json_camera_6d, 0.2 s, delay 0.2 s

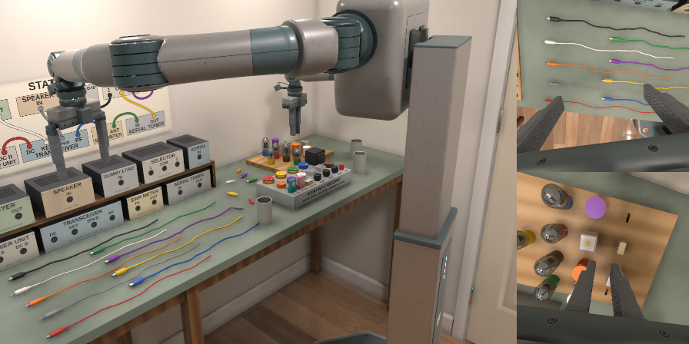R 164 -179 2128, 3 93 37, 61 -31 73, 24. L -451 -15 1241, 3 93 37, 51 -34 79, 128. Base. Camera 1577, -3 -93 -37
{"right": {"position": [0.164, -0.179, 2.128], "rotation": [-0.793, -0.197, 0.576, 0.608, -0.309, 0.731], "gripper": 0.024}, "left": {"position": [-0.451, -0.015, 1.241], "rotation": [-0.859, -0.163, 0.485, 0.511, -0.336, 0.791], "gripper": 0.128}, "base": [0.000, 0.000, 0.000]}

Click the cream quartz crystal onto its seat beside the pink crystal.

{"right": {"position": [0.167, -0.158, 2.184], "rotation": [-0.732, -0.233, 0.641, 0.681, -0.298, 0.669], "gripper": 0.024}, "left": {"position": [-0.452, -0.015, 1.241], "rotation": [-0.859, -0.164, 0.485, 0.510, -0.337, 0.791], "gripper": 0.128}, "base": [0.000, 0.000, 0.000]}
